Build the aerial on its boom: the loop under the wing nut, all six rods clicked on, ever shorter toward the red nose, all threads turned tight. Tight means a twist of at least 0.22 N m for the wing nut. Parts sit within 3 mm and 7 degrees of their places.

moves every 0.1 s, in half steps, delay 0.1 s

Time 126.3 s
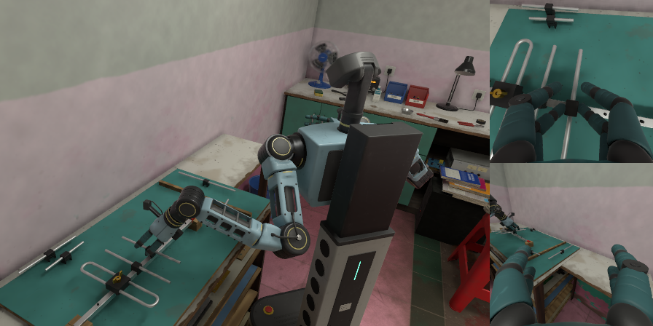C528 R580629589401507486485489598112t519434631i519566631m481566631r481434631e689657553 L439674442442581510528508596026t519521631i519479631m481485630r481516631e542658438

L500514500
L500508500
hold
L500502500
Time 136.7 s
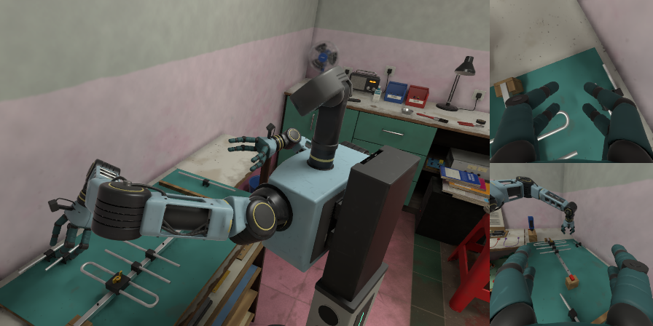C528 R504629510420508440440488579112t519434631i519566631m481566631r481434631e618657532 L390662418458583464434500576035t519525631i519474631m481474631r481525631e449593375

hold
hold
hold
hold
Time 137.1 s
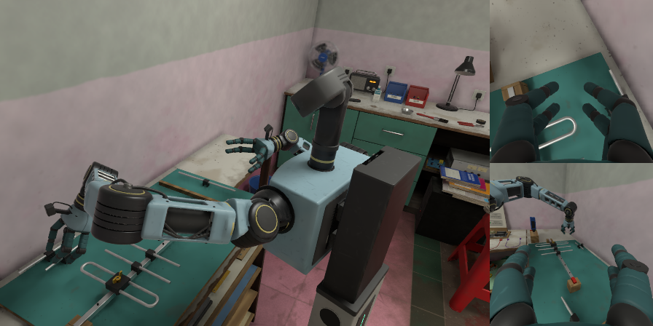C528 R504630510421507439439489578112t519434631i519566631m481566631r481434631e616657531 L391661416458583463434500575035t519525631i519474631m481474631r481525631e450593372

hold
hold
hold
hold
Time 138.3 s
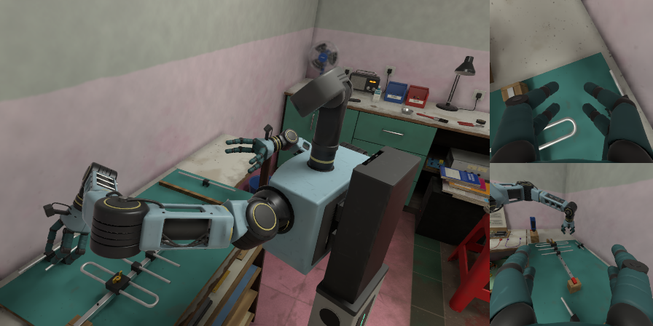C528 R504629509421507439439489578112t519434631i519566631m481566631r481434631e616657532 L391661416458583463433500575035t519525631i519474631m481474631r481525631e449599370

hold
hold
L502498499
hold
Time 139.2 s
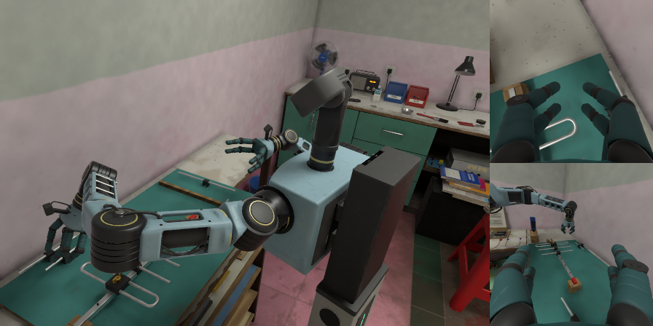C528 R504629509421507439439489578112t519434631i519566631m481566631r481434631e616657532 L391660415458583463433500575026t519522630i519479630m481479630r481521630e449604368

L503464501t500502501i500499501m500499501r500501501e504474502
L503470501t500502501i500497501m500497501r500503501
L502482499i500493502
hold
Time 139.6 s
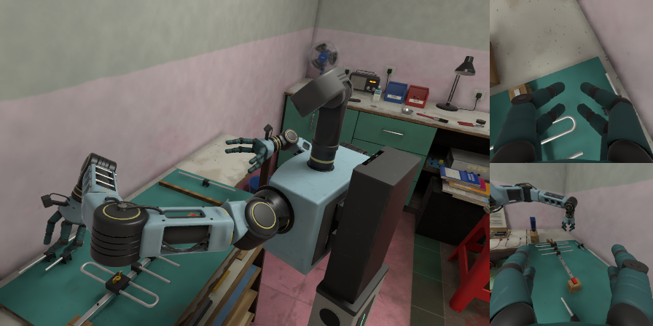C528 R504629509421507439439489578112t519434631i519566631m481566631r481434631e616657532 L391654416458583463434500575023t519521630i519482630m481481630r481518630e449601368

L502496499m500498501
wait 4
L503498498
hold
hold
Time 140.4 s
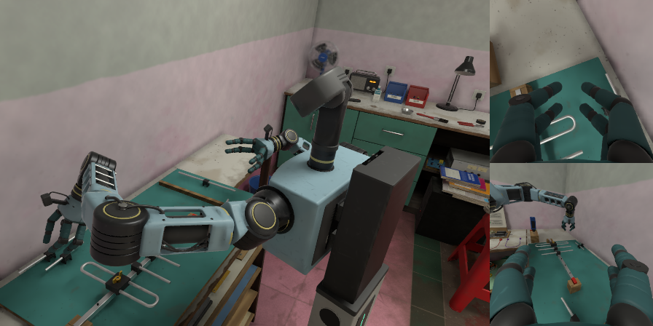C528 R504629509421507439439489578112t519434631i519566631m481566631r481434631e616657532 L391654416458583463433500575026t519522631i519479631m481478631r481521631e449600368

hold
L496494490503496501500
L491488482507494500500
L489484474510490501500e510496482
L487482471513490502500
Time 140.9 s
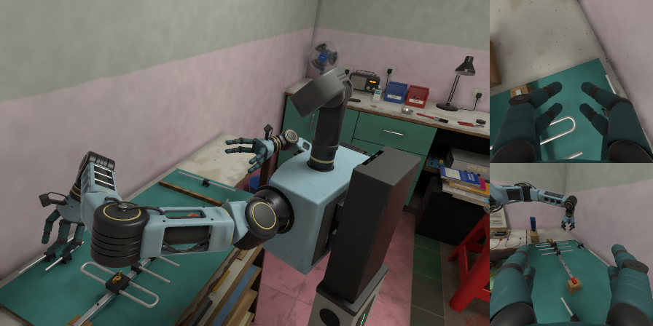C528 R504629509421507439439489578112t519434631i519566631m481566631r481434631e616657532 L390653414459584464432499574026t519522631i519479631m481478631r481521631e450600367

L486482469513488502500
L484484470513488502500
L486486469514486501500
L485486467515486502500
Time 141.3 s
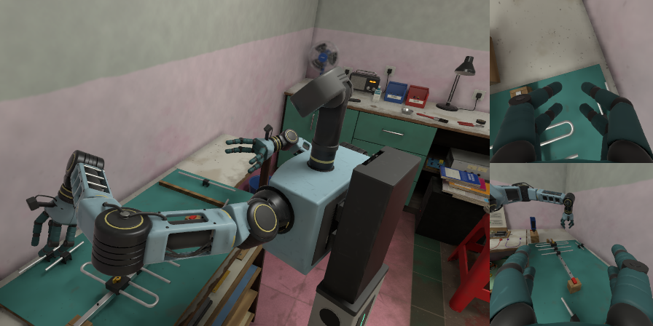C528 R504629509421507439439489578112t519434631i519566631m481566631r481434631e616657532 L387650409461586468428493568026t519522631i519479631m481478631r481521631e452601363

L485486467517486501500
L485486467518488503500
L487488468520486502500
L487490471522486501500
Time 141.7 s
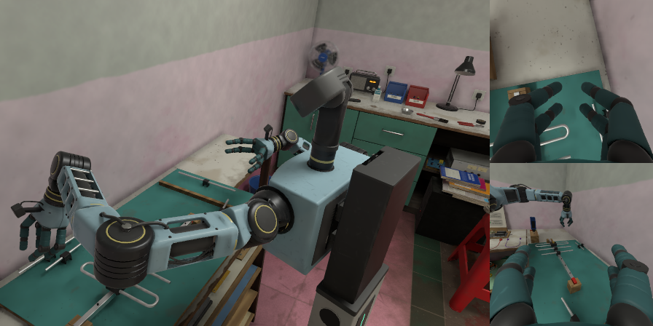C528 R504629509421507439439489578112t519434631i519566631m481566631r481434631e616657532 L384648404463589473422486561026t519522631i519479631m481478631r481521631e454604359

L488492472523486500500
L487494475523488500500
L488496477523488500500
L487498480526488500500
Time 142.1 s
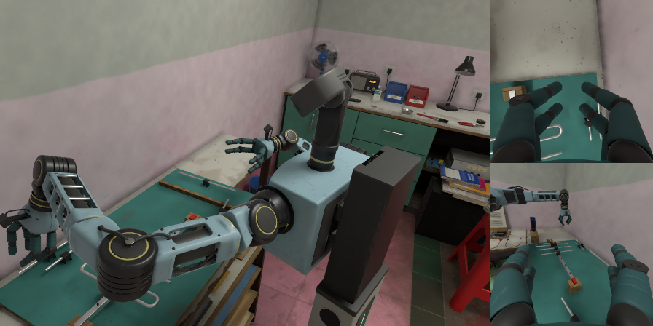C528 R504629509421507439439489578112t519434631i519566631m481566631r481434631e616657532 L382647399464592483418478552026t519522631i519479631m481478631r481521631e456607355

L488500484528488499500
L488500488528490499500
L489502493528490499500
L489504497528492499500
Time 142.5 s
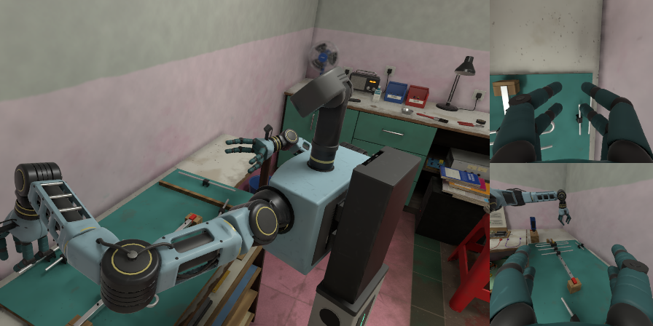C528 R504629509421507439439489578112t519434631i519566631m481566631r481434631e616657532 L379647396466594496414470542026t519522631i519479631m481478631r481521631e458610353

L489504505531492500500
L489504509531494500500
L488502515532494499500
L486502520532494499500
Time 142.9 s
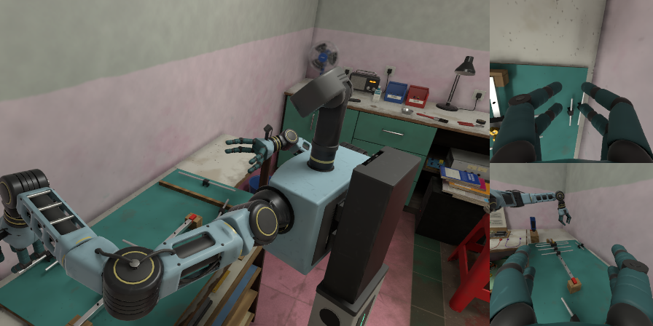C528 R504629509421507439439489578112t519434631i519566631m481566631r481434631e616657532 L377648397466593511412464532026t519522631i519479631m481478631r481521631e459612351

L486500527532496499500
L488498533531498500500
L487496541532498502500
L487492543532500502500
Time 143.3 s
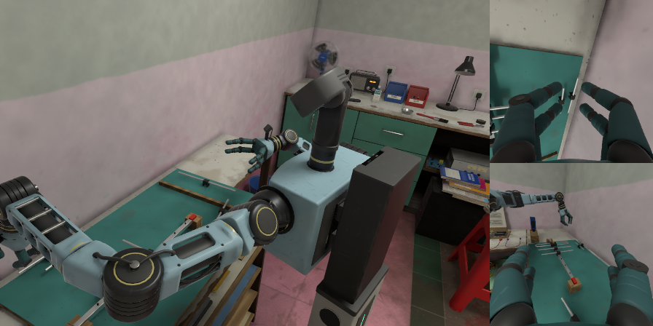C528 R504629509421507439439489578112t519434631i519566631m481566631r481434631e616657532 L374649402467590528411460522026t519522631i519479631m481478631r481521631e459613351

L486490551532500502500
L487486555532502502500
L488482561532504502500
L489482563529504501500
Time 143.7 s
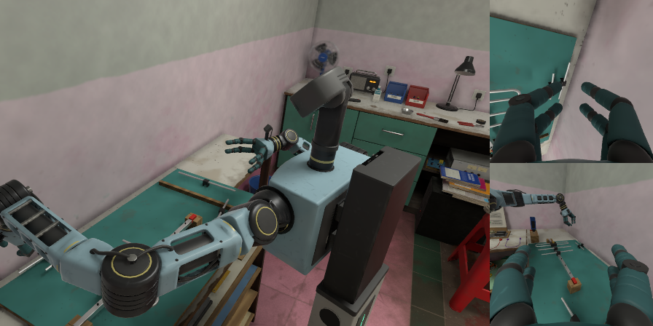C528 R504629509421507439439489578112t519434631i519566631m481566631r481434631e616657532 L371647411466583544411456514026t519522631i519479631m481478631r481521631e458611353

L496502559515506498500
L504530549500508493500
L515558543487510490500
L519570538478512488500
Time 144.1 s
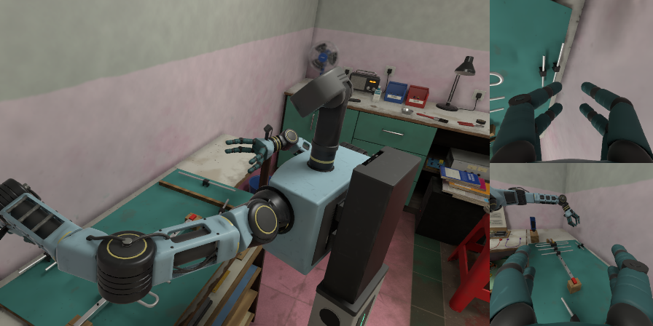C528 R504629509421507439439489578112t519434631i519566631m481566631r481434631e616657532 L370647421469578554411456513026t519522631i519479631m481478631r481521631e455607357

L522572536471514487500
L524566535469514488500
L525558534466514490500e473470566
L525550534467514492500e476470569
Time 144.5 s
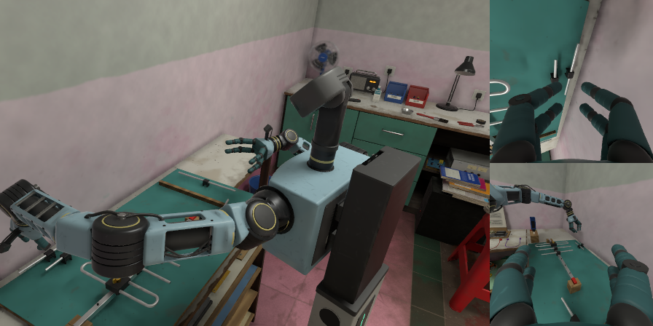C528 R504629509421507439439489578112t519434631i519566631m481566631r481434631e616657532 L373660427479588543409466525026t519522631i519479631m481478631r481521631e450602366

L522540531466514495500
L521532530466514498500
L517522527465514500500
L516514526465514500500
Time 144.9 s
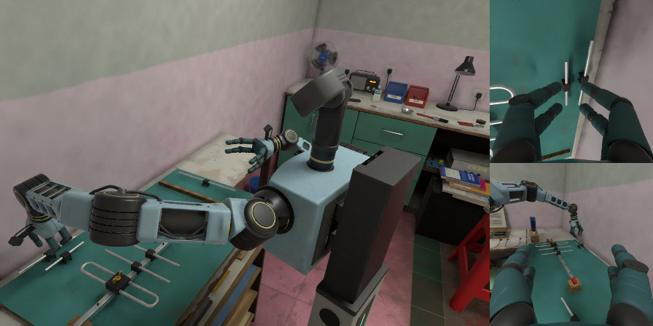C528 R504629509421507439439489578112t519434631i519566631m481566631r481434631e616657532 L376669433486596526411477539026t519522631i519479631m481478631r481521631e446598377

L514506522466514502500
L511500521465512505500
L509494518466512507500
L506486517466510507500
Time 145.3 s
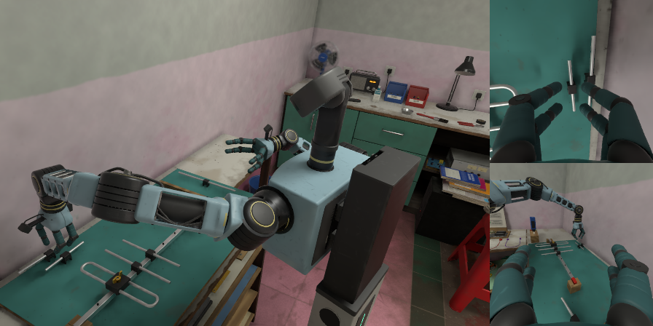C528 R504629509421507439439489578112t519434631i519566631m481566631r481434631e616657532 L379671437487599506415485550026t519522631i519479631m481478631r481521631e445594388

L504480514468508508500e500492554
L502476511467508511500
L499472510468506513500
L498466508470506512500
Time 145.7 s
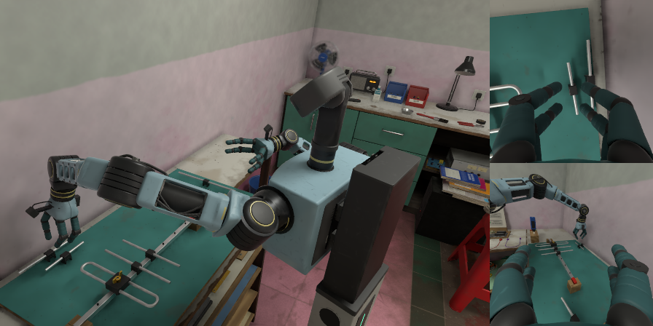C528 R504629509421507439439489578112t519434631i519566631m481566631r481434631e616657532 L379668439482598487418492557026t519522631i519479631m481478631r481521631e445592398

L497462507471504513500
L499462506472504512500e508492540
L498460504473504514500e504498533
L497460502475502513500e501506525
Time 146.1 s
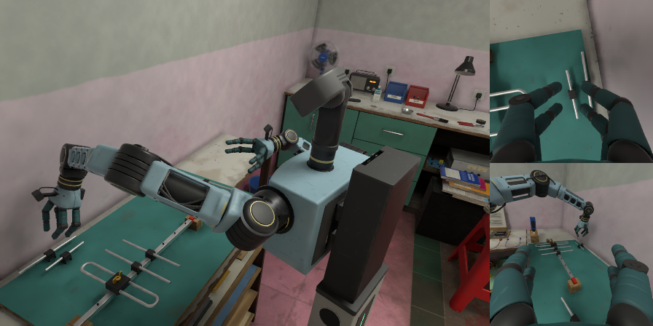C528 R504629509421507439439489578112t519434631i519566631m481566631r481434631e616657532 L378662440474592471421497561026t519522631i519479631m481478631r481521631e446590406

L497458502478502514500e497510518
L497462502480500513500e498514513
L498474501
hold
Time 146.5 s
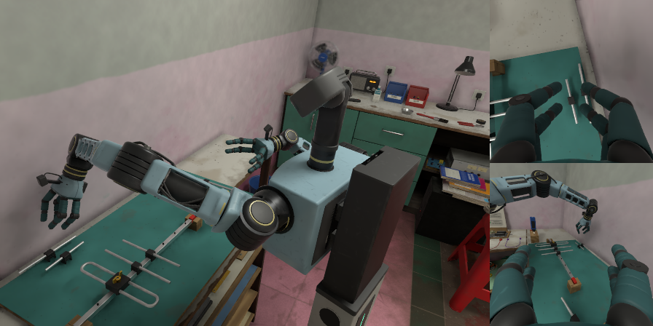C528 R504629509421507439439489578112t519434631i519566631m481566631r481434631e616657532 L377655441467585459422499562026t519522631i519479631m481478631r481521631e446590408

hold
L502498499498500501500
hold
hold
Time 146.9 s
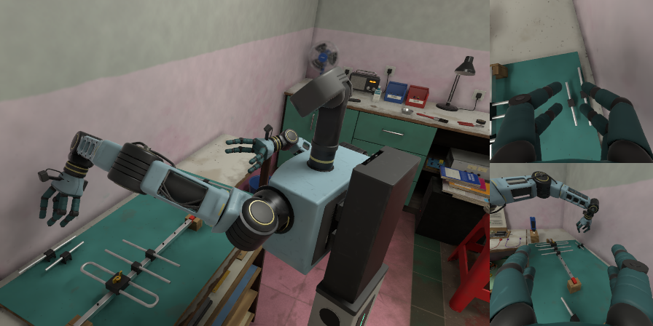C528 R504629509421507439439489578112t519434631i519566631m481566631r481434631e616657532 L377653441466583456421500562026t519522631i519479631m481478631r481521631e446591409

L507498493499506503500
L517496485499514503500
L529494475499526506500
L544492464498536508500
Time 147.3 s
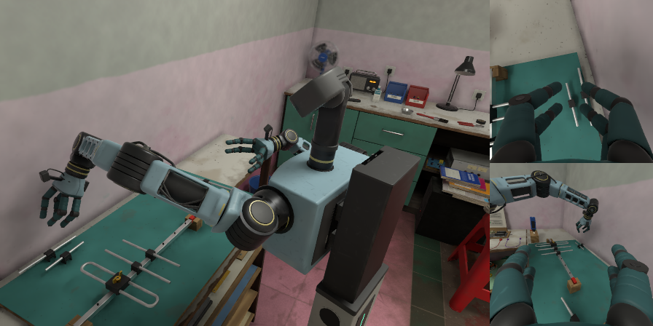C528 R504629509421507439439489578112t519434631i519566631m481566631r481434631e616657532 L377653440463582457424500564026t519522631i519479631m481478631r481521631e446589407

L558490450496552509500
L571490440496564512500e526488343
L580490432496574512500e538518317
L582490431497576514500e549566308
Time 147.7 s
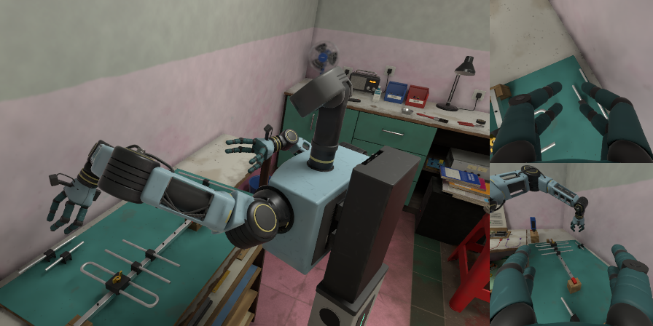C528 R504629509421507439439489578112t519434631i519566631m481566631r481434631e616657531 L386652432447579468445497583026t519522631i519479631m481478631r481521631e449583386

L571494447496564512500e547596340
L550496460496546509500e536650379
L538498481497536507500e528718424
L532498487496532505500e535774474
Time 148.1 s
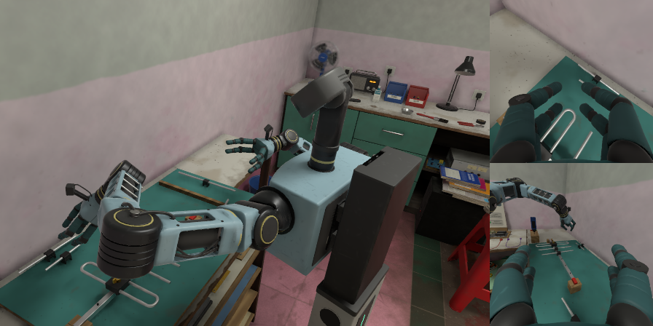C528 R504629509421507439439489578112t519434631i519566631m481566631r481434631e616657532 L397650422432573491482496598026t519522631i519479631m481478631r481521631e458599355

L533500482496528505500e549736503
L533502470496526505500
L532504464495526508500
L523510469497518507500
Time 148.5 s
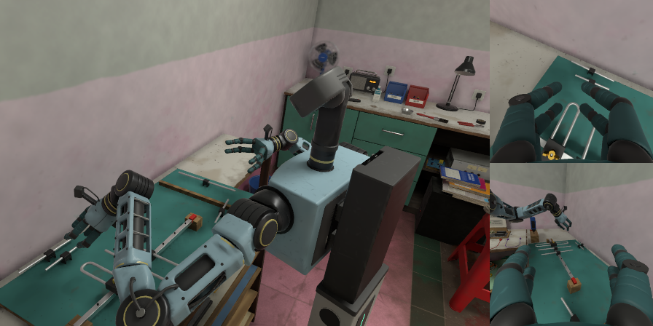C528 R504629509421507439439489578112t519434631i519566631m481566631r481434631e616657532 L403649421430571504502496600026t519522631i519479631m481478631r481521631e465639352

L503518486497500502500
L482526509500482496500
L468530529500470493500e433428518
L463528535502462492500
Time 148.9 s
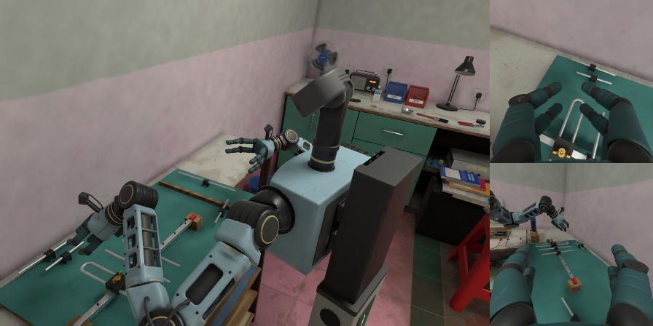C528 R504629509421507439439489578112t519434631i519566631m481566631r481434631e616657532 L404652418429570506506497600026t519522631i519479631m481478631r481521631e470645351

L455528530502454492500
L440532532504440488500e428512605
L426540548505428485500e431548651
L421548567505424485500e434536675
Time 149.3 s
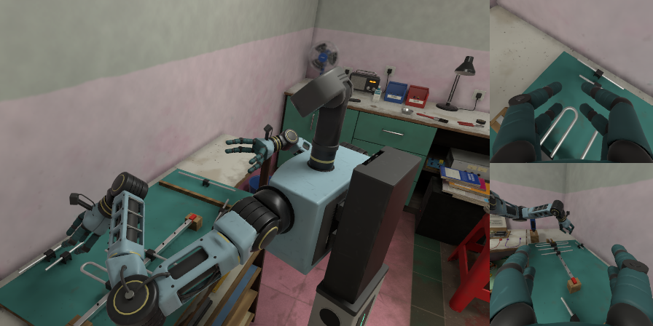C528 R504629509421507439439489578112t519434631i519566631m481566631r481434631e616657532 L396658423434574488478496597026t519522631i519479631m481478631r481521631e457636360

L424548575503424486500e444502676
L433548567503432489500e462480655
L444550553504442491500e476470637
L458552538503458493500e488470606
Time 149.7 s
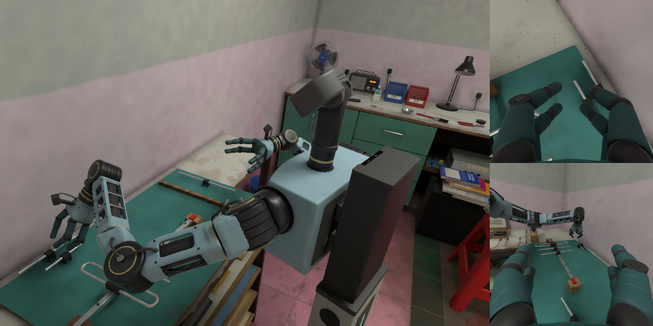C528 R503629509421507439439489578112t519434631i519566631m481566631r481434631e616657532 L382667434453581464437498578026t519522631i519479631m481478631r481521631e446639390

L471552525502470496500e496476578
L482546513502484499500e501486544
L493540504503492501500e500492519
L500530500e499496506
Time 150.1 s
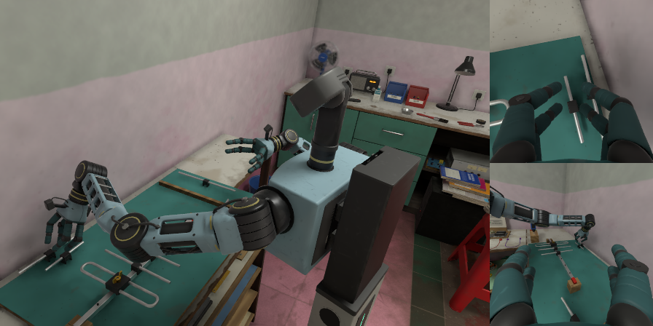C528 R504629509421507439439489578112t519434631i519566631m481566631r481434631e616657532 L376676440465583455422501562026t519522631i519479631m481478631r481521631e445635405

L502522499e498496501
L502512499e498496501
L502506499e498494501
Le498494501
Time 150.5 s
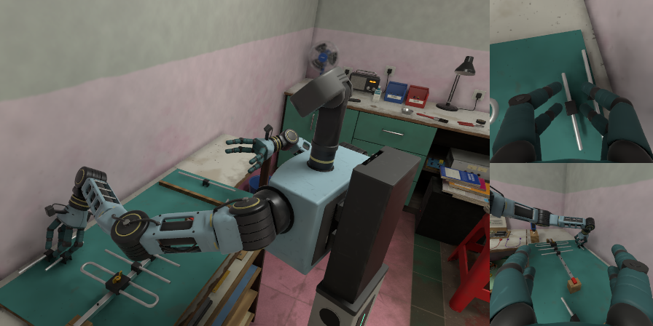C528 R504629509421507439439489578112t519434631i519566631m481566631r481434631e616657532 L376681440465583456421500561026t519522631i519479631m481478631r481521631e445634406

L502500499
hold
hold
L502504499e499494503
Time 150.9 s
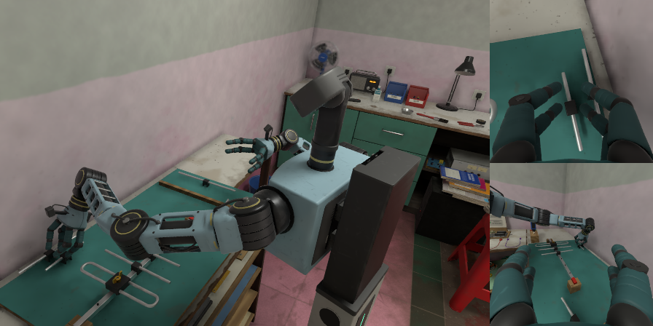C528 R504629509421507439439489578112t519434631i519566631m481566631r481434631e616657531 L376681440465583456421500562026t519522631i519479631m481478631r481521631e444633405

L502512499e499494503
L503518498e499498503
L503522498e500500504
L502518499
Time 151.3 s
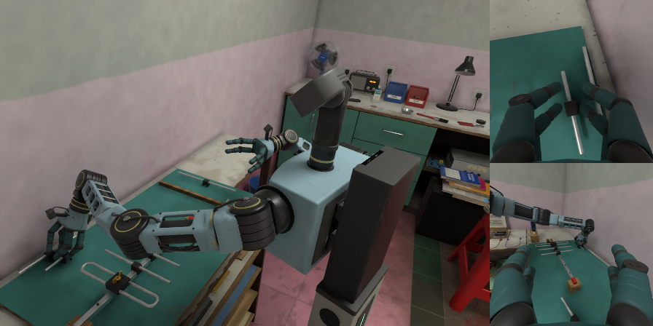C528 R504629509421507439439489578112t519434631i519566631m481566631r481434631e616657531 L376684440465583456421500562026t519522631i519479631m481478631r481521631e444633405

L502512499
hold
hold
hold
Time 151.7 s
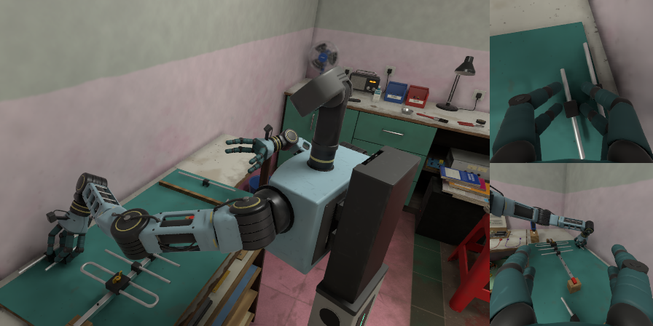C528 R504629509421507439439489578112t519434631i519566631m481566631r481434631e616657531 L376686440465583456421500562026t519522631i519479631m481478631r481521631e444633406

Lm500508500r500491500
Lm500515496r500486497
Lm500515496r500486496
Lm500517493r500484494
Lr500484493
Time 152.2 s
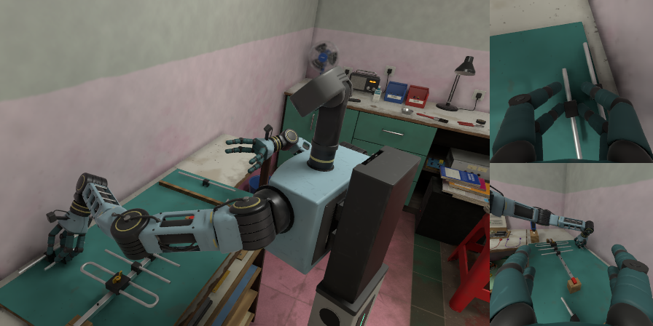C528 R504629509421507439439489578112t519434631i519566631m481566631r481434631e616657531 L376686440465583456421500562026t519522631i519479631m481483631r481516631e444633406

hold
hold
hold
hold
L502490499
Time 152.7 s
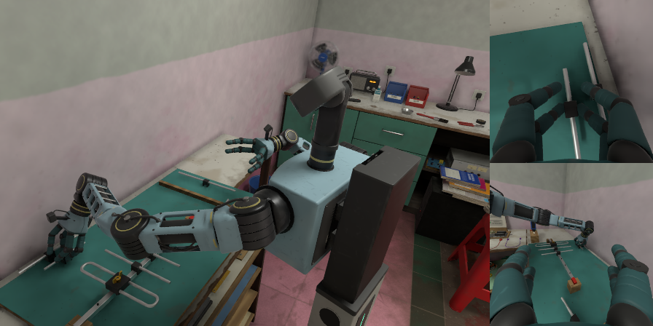C528 R504629509421507439439489578112t519434631i519566631m481566631r481434631e616657531 L376686440465583456421500562026t519522631i519479631m481484631r481515630e444633406

L504478500
L512460504500506500500
L526446512500514500500
L556442526500530500500
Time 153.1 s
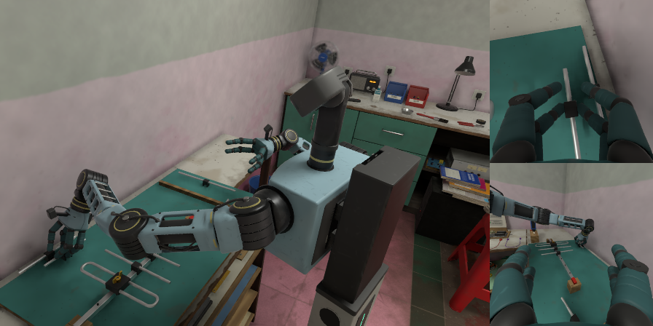C528 R504629509421507439439489578112t519434631i519566631m481566631r481434631e616657531 L377682440464583457422500563026t519522631i519479631m481484631r481515630e444632404

L585448539500546500500
L611460551499560498500
L625474559499570498500
L633484564499574498500
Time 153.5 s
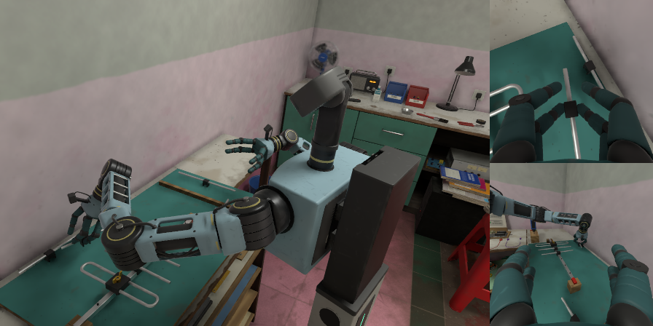C528 R504629509421507439439489578112t519434631i519566631m481566631r481434631e616657531 L391673448453582469444499583026t519522631i519479631m481484631r481515630e443630395

L637492566499574498500
L637494566498574497500
L640496567500574496500
L639496565500574496500
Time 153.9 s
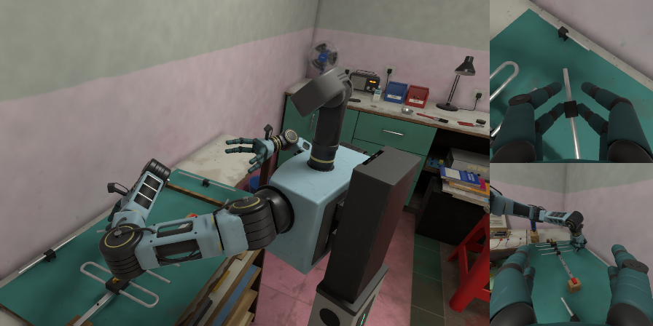C528 R504629509421507439439489578112t519434631i519566631m481566631r481434631e616657531 L414671461444582492485500599026t519522631i519479631m481484631r481515630e444631389

L639496565501576497500
L637496566501574497500
L636494564501574497500
L625496559499568498500
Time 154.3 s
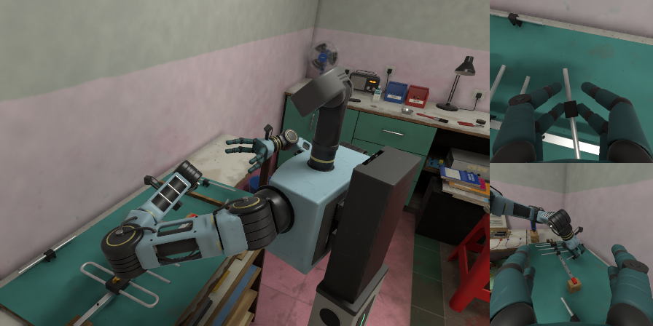C528 R504629509421507439439489578112t519434631i519566631m481566631r481434631e616657531 L438670473446583517530500596026t519522631i519479631m481484631r481515630e444632391

L612496553499560498500
L586502541501546497500
L562506528502534499500
L536510516502520499500
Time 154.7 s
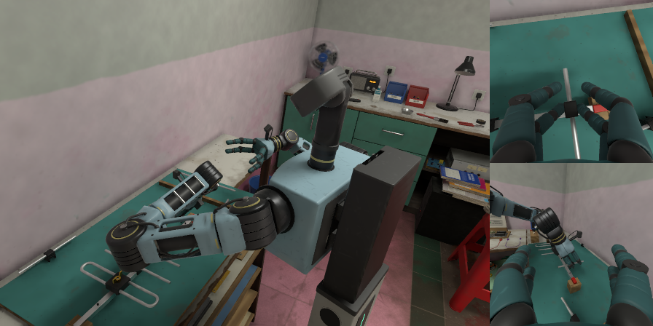C528 R504629509421507439439489578112t519434631i519566631m481566631r481434631e616657531 L456670482455583533559500581026t519522631i519479631m481484631r481515630e444634397

L519512507
L507510500
L502508499
hold
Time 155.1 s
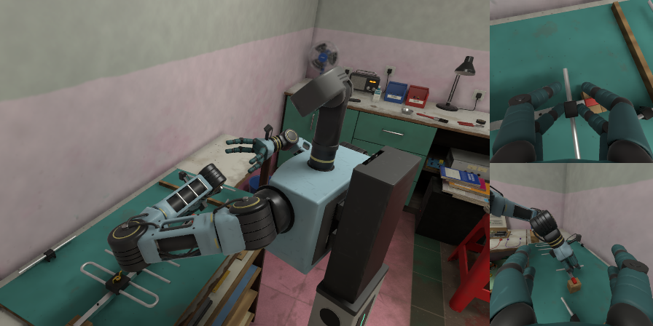C528 R504629509421507439439489578112t519434631i519566631m481566631r481434631e616657531 L459672484457583536564500577026t519522631i519479631m481484631r481515630e445635398

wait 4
L501500497
hold
hold
L501500497500496500500
L499504498497492499500
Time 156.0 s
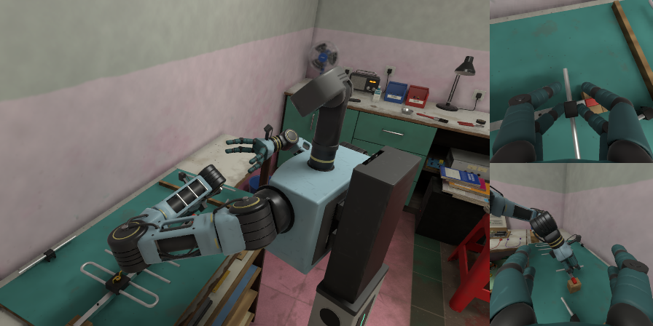C528 R504629509421507439439489578112t519434631i519566631m481566631r481434631e616657531 L459673484457583536564500577026t519522631i519479631m481484631r481515630e445635398

L499508498497488499500
L499514498497488499500
L501518497498490501500
L502518499
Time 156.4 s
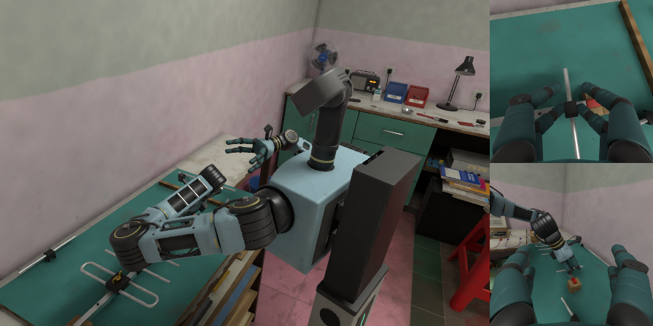C528 R504629509421507439439489578112t519434631i519566631m481566631r481434631e616657531 L459674484456584533560501580026t519522631i519479631m481484631r481515630e445636400

L502514499
L501508497
L501504497
hold
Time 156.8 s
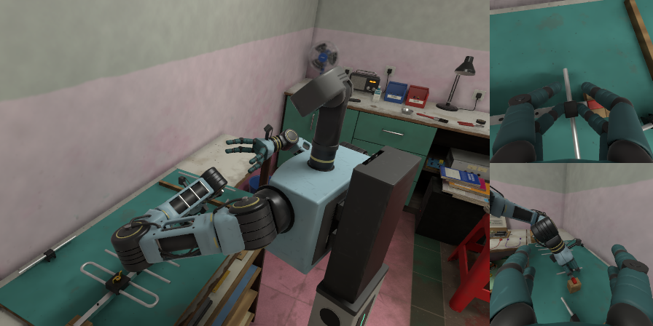C528 R504629509421507439439489578112t519434631i519566631m481566631r481434631e616657531 L459677484455583531558501582026t519522631i519479631m481484631r481515630e445637401

hold
hold
Lm500508497r500492497
Lm500499500r500499500
Lt500502500i500498500m500498500r500502500
